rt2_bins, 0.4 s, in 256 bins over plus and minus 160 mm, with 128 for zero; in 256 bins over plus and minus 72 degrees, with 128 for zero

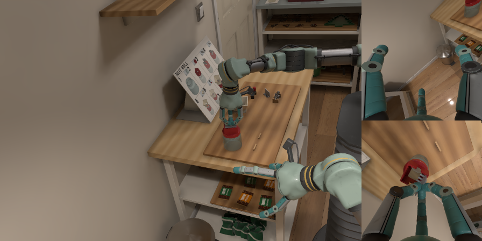R 596 52 164, 10 -1 -100, -41 91 -4, 0, tips 0 -9 147, 6 4 145, -6 4 146. L 362 433 282, 84 -13 -52, -21 -97 -9, 142, tips 0 82 147, 71 -41 147, -71 -41 147. Base. Camera 148 1037 986, 46 -67 -58, -87 -45 -18

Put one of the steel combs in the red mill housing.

0 130 129 122 126 133 129 247 128 128 127 129 128 128 128 128 128 128 128 128 128 128 128 0 128 128 128 128 128 128 128 128 128 128 128 128
